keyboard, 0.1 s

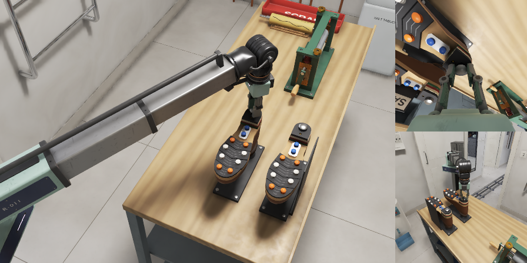R 167 989 959, 0 100 0, -28 0 96, 26. Base. Camera 1210, -1 75 66, 100 1 0

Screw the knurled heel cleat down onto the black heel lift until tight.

> e12 x5
